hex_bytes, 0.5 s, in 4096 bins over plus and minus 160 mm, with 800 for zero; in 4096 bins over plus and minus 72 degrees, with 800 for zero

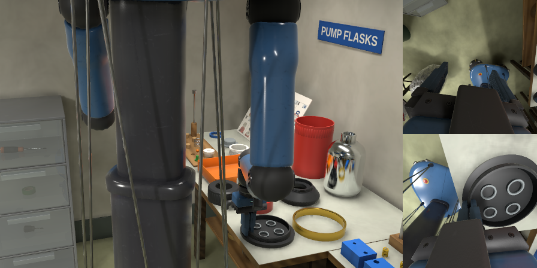R 151 716 1185, 0 100 0, 95 0 32, 7. L -330 508 1560, 0 100 0, 98 0 -19, 94. Base. Camera 735, 1 33 94, 100 -2 0

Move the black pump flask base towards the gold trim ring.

8017FD824800800800BFB800800800800800800000800800800
